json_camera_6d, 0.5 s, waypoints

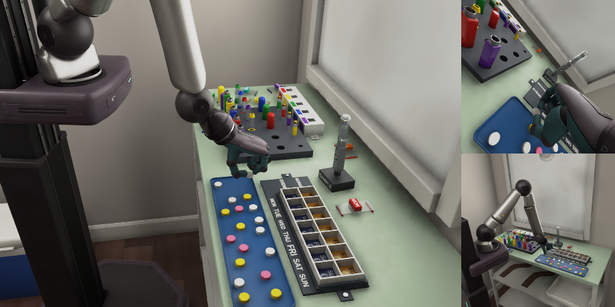R 47 54 932, 8 89 45, 94 -22 27, 4, tips 18 32 106, 18 60 108, 6 43 67, -10 41 59, -22 40 54. Base. Camera 571, -1 -86 -51
{"arm": {"position": [0.047, 0.054, 0.932], "rotation": [-0.343, -0.395, 0.852, 0.936, -0.224, 0.273], "gripper": 0.004, "thumb": [0.018, 0.032, 0.106], "index": [0.018, 0.060, 0.108], "middle": [0.006, 0.043, 0.067], "ring": [-0.010, 0.041, 0.059], "little": [-0.022, 0.040, 0.054]}, "base": [0.000, 0.000, 0.000]}

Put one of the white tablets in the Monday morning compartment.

{"arm": {"position": [0.099, 0.062, 0.921], "rotation": [0.081, -0.297, 0.951, 0.996, 0.004, -0.084], "gripper": 0.001, "thumb": [0.018, 0.033, 0.105], "index": [0.018, 0.056, 0.106], "middle": [0.006, 0.043, 0.067], "ring": [-0.010, 0.041, 0.060], "little": [-0.021, 0.040, 0.054]}, "base": [0.000, 0.000, 0.000]}
